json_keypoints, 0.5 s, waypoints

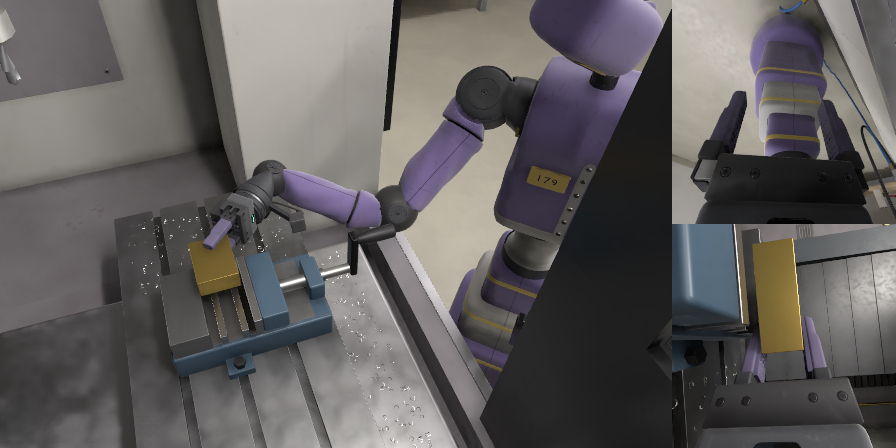R 461 -453 562, 100 2 1, -1 0 100, 30. L 273 50 362, 0 0 -100, 0 -100 0, 68. Camera 861 -51 1210, -61 -29 -74, -44 90 0
{"right": {"points": [341.2, -455.8, 561.6, 461.4, -452.8, 537.5, 461.0, -452.8, 587.4]}, "left": {"points": [273.0, 49.6, 482.3, 272.8, 5.9, 362.2, 272.8, 93.9, 362.4]}}

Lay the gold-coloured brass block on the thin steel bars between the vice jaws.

{"right": {"points": [340.4, -453.9, 541.7, 460.5, -451.9, 533.4, 460.2, -452.0, 553.6]}, "left": {"points": [272.9, 49.5, 482.3, 272.6, 5.8, 362.2, 272.6, 93.8, 362.4]}}
